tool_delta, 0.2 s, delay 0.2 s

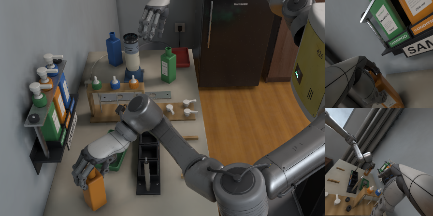R -35 575 1044, -17 91 -38, -37 -42 -83, 104, tips 9 -10 133, 25 112 135, 6 113 135, -11 113 131. L -207 728 547, -30 92 -25, 70 39 59, 47, tips 13 -18 134, 25 -81 135, 7 -81 135, -11 -82 131. Base. Camera 1638, -1 66 75, 100 2 0

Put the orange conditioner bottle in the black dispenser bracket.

R500500500t500500500i500500500m500500500r500500500 L505523460499504512485t501478496i499513498m500508499r500504499 B500500500
